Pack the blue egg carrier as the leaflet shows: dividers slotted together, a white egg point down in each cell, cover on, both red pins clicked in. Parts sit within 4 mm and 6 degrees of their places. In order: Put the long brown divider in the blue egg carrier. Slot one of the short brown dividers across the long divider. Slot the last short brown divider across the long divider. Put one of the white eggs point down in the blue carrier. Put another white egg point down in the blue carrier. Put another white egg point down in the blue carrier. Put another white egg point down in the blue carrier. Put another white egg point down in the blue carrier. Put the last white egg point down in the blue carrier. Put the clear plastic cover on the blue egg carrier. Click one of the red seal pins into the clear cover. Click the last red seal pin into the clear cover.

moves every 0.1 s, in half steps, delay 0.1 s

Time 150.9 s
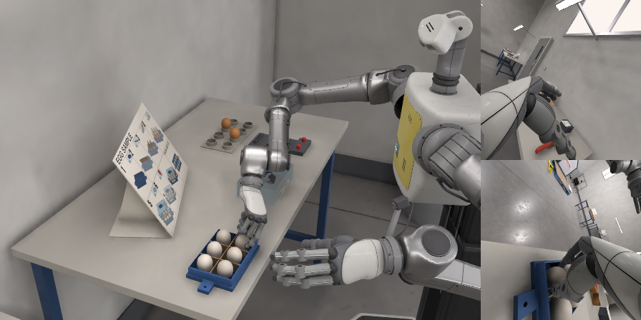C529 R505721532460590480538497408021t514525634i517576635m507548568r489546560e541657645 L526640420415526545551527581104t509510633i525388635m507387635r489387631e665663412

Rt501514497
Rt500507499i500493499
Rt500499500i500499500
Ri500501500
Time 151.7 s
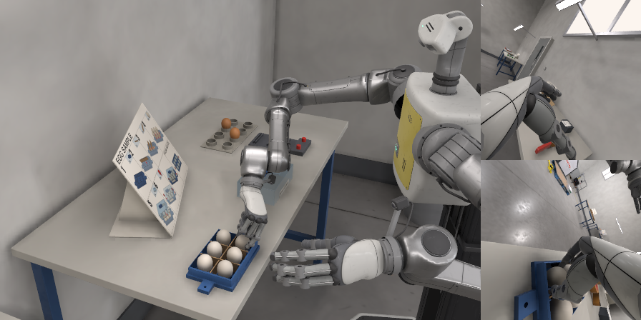C529 R505722532460590480538497408025t514522634i517578635m507548568r489546560e541657645 L526640420415526545551527581104t509510633i525388635m507387635r489387631e665663412

hold
Ri500502500m500499502r500499502
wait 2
Rt500498500
hold
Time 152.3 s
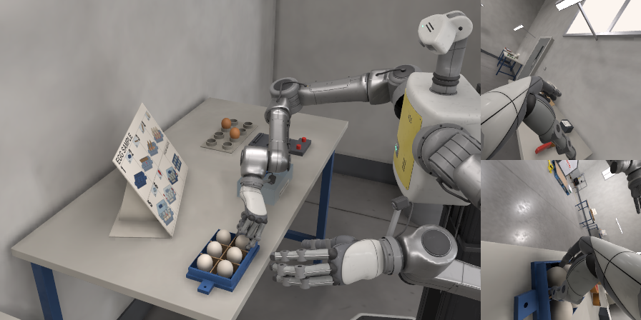C529 R505721532460590480538497408028t514520634i517581635m507547570r489545562e541657645 L526640420415526545551527581104t509510633i525388635m507387635r489387631e665663412

hold
R502488502
R502468502
R500440504500502500500i500501500m500500503r500499503
R501416510m500500506r500499506
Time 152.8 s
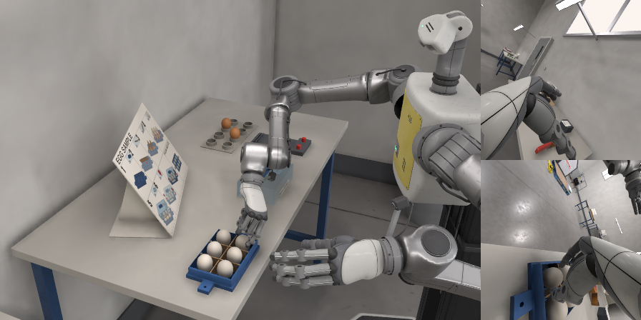C529 R505717532460590480538497408029t513519634i517581635m507547570r489545562e541655646 L526640420415526545551527581104t509510633i525388635m507387635r489387631e665663412

R498406524500506500500i500502500m500500507r500499506
R496406545500510500500m500500506r500499505
R491418565500512500500m500500504r500499504
R489438583500516500500i499500500
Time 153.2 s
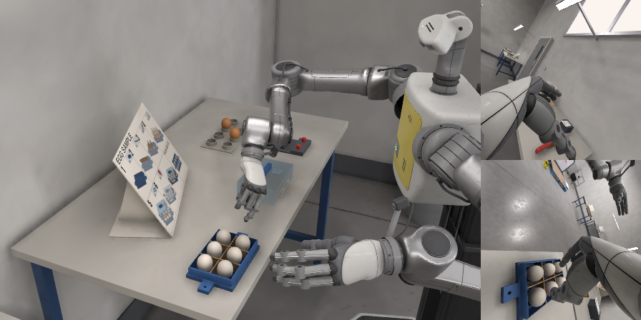C529 R504698539459589482533497406030t513519634i517582635m507547578r489543569e541644652 L526640420415526545551527581104t509510633i525388635m507387635r489387631e665663412

R486460596500518498500
R484476602500520498500m500500501
R483488604500520500500e548480572
R485494604500520500500
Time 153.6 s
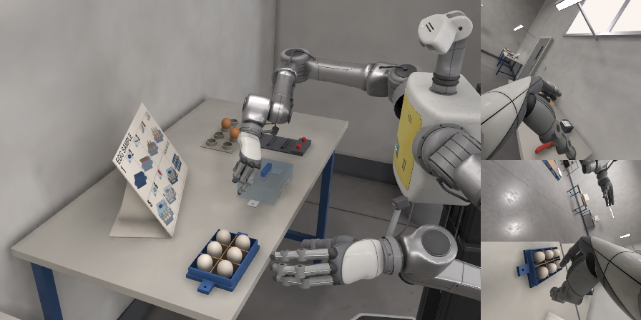C529 R500690559457590488520496402030t513519634i516583635m507547580r489543571e549637667 L526640420415526545551527581104t509510633i525388635m507387635r489387631e665663412

R485498606502520500500
R485500606502520500500
R483498606500520500500
R483500606500520500500
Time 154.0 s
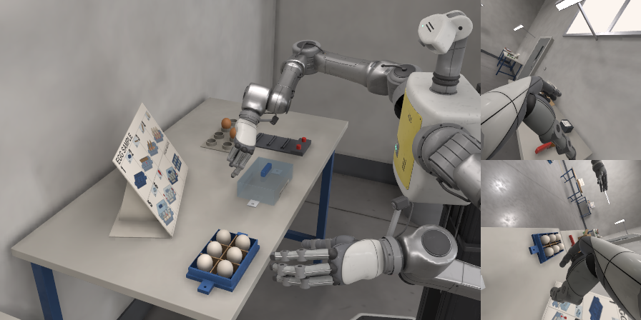C529 R496690582456590494505496400030t513519634i516583635m507547580r489543571e560634681 L526640420415526545551527581104t509510633i525388635m507387635r489387631e665663412

R483498606500522500500
R485500606502522500500
R485498606502520500500e547480532
R483498604500520500500e547478530
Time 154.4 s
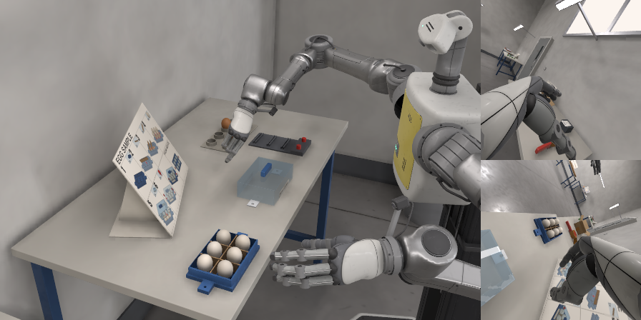C529 R493690604456590501490497401030t513519634i516583635m507547580r489543571e572632692 L526640420415526545551527581104t509510633i525388635m507387635r489387631e665663412

R483498604500520500500
R485500606500520500500
R483502606500520500500
R483506604502522500500
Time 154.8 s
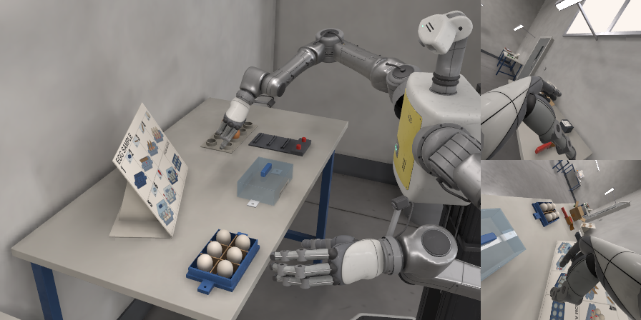C529 R489690624456590507477496403030t513519634i516583635m507547580r489543571e583628698 L526640420415526545551527581104t509510633i525388635m507387635r489387631e665663412

R486510596502520500500
R488514577500516500500
R492516551500510500500
R496516526
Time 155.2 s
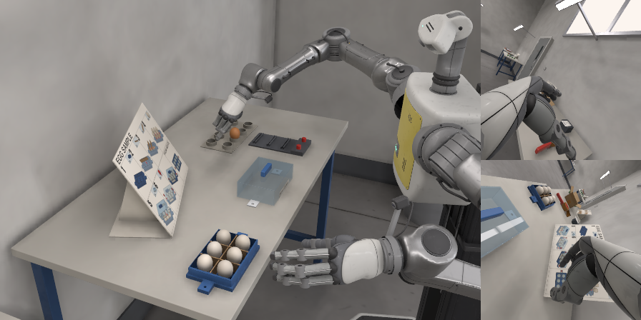C529 R485693645458590513463496407030t513519634i516583635m507547580r489543571e589627701 L526640420415526545551527581104t509510633i525388635m507387635r489387631e665663412

R501510510502502502500
hold
hold
hold
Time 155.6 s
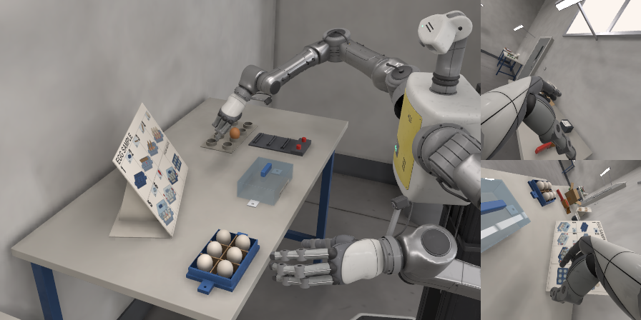C529 R485695647458590514462497408030t513519634i516583635m507547580r489543571e590629702 L526640420415526545551527581104t509510633i525388635m507387635r489387631e665663412

hold
hold
hold
R502500500
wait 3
B500498500
R502498500 B499490500
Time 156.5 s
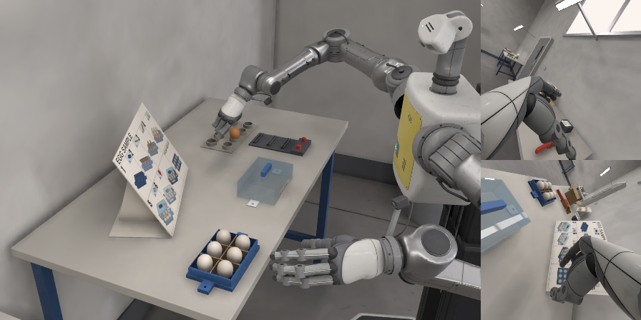C529 R485695647458590514462497408030t513519634i516583635m507547580r489543571e590629702 L526640420415526545551527581104t509510633i525388635m507387635r489387631e665663412

B497479500
B495468500
B494458500
B493449500
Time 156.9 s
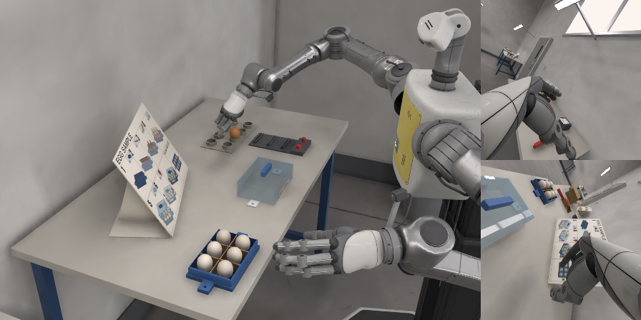C529 R487695657458590514462497408030t513519634i516583635m507547580r489543571e592629710 L528640430415526545552527581104t509510633i525388635m507387635r489387631e667663419

B492442500
B491437500
B491434500
B490433500
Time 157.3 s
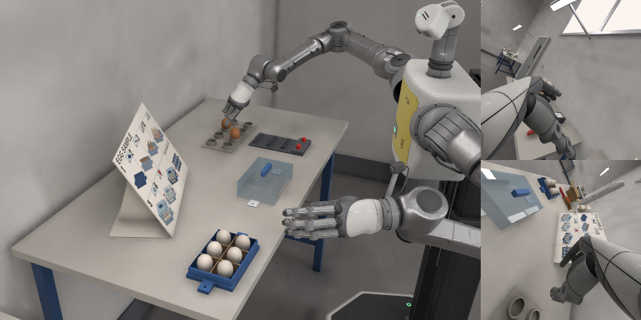C529 R493695682458590514462497408030t513519634i516583635m507547580r489543571e597629733 L534640455415526545551527581104t509510633i525388635m507387635r489387631e672663443

B490434500
B491437500
B492442500
B493449500
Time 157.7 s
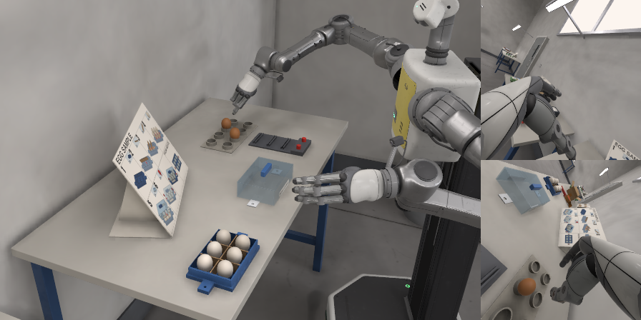C529 R500695710458590514462496408030t513519634i516583635m507547580r489543571e604629761 L541640483415526545551527581104t509510633i525388635m507387635r489387631e679663470

B494458500
B495467500
B497477500
B498489500
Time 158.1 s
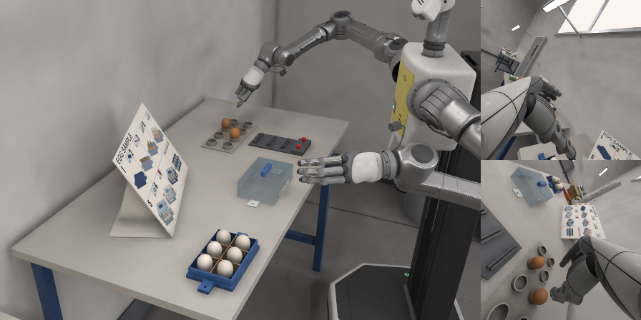C529 R504695726458590514462496408030t513519634i516583635m507547580r489543571e608629779 L545640499415526545551527581104t509510633i525388635m507387635r489387631e683663489

hold
hold
hold
hold
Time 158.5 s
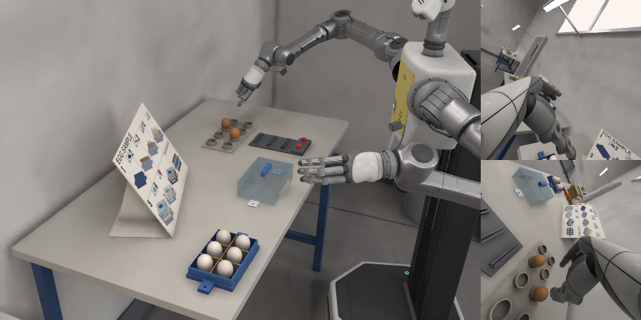C529 R504695727458590514462497408030t513519634i516583635m507547580r489543571e609629782 L545640500415526545551527582104t509510633i525388635m507387635r489387631e684663492

hold
hold
R502498500 Li498500500m499510500r500504501
Li495500500m498537491r499525499
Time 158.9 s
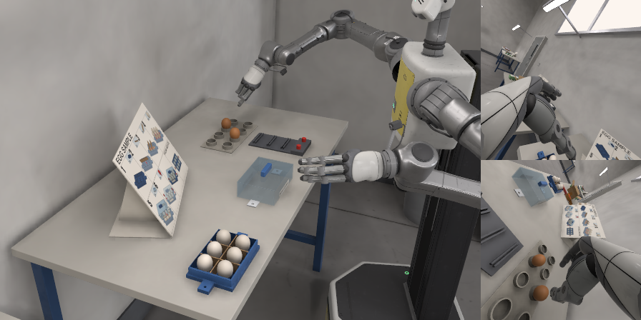C529 R504695727458590514462497408030t513519634i516583635m507547580r489543571e609629782 L545640500415526545551527581104t509510633i525388635m506388635r489387631e684663492

Li493500500m499558467r499561478
Li494500500m501549451r500562450
Lm501525461r502537445
Lm501507483r502509465
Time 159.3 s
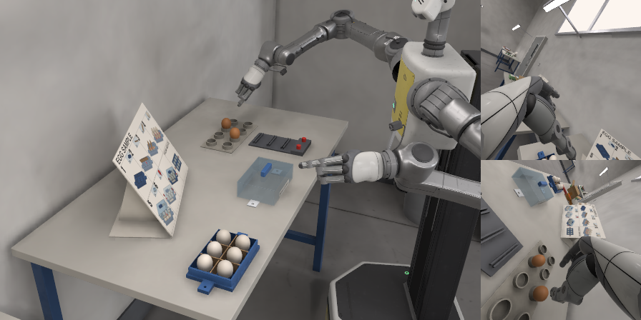C529 R504695727458590514462497408030t513519634i516583635m507547580r489543571e609629782 L545640500415526545551527581075t509510633i518388635m506450594r488455595e684663492

Lm501502493r501499488
Lm500500495r500500496
hold
Lm500500498
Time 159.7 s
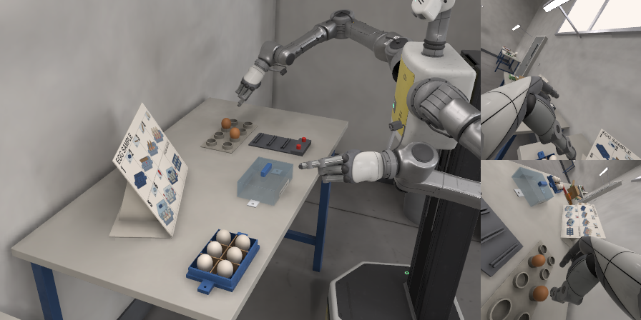C529 R504695727458590514462497408030t513519634i516583635m507547580r489543571e609629782 L545640500415526545551527581074t509510633i517388634m506453582r489456572e684663492

hold
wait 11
L483502509496502498500t501495501i500508501
L461508519490504497500t501491501i499511501
L436516529485508493500t502489501i500513501
